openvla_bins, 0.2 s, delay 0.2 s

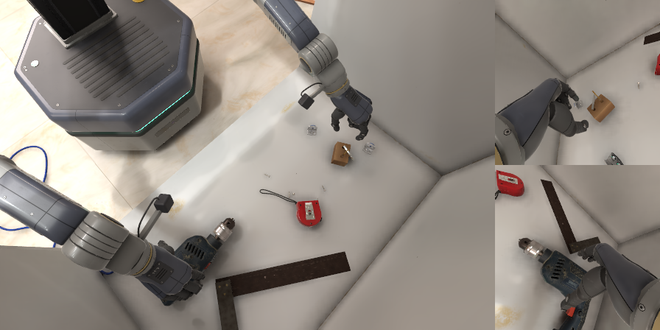R -152 219 582, -11 21 97, 76 65 -6, 96, tips 15 -12 123, 21 106 124, 4 106 125, -13 107 122, -28 104 102. L 277 -91 708, 18 46 87, -80 -44 40, 30, tips 15 -16 124, 15 -78 125, 7 -44 74, -10 -40 66, -21 -39 60. Camera 828, -2 -33 -94

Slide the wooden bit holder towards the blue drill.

128 128 128 128 128 128 255 128 128 128 128 128 128 128 128 128 128 128 128 128 128 128 129 133 129 121 109 113 97 128 130 128 128 126 128 128 128 128 128 128 128 128 128 128
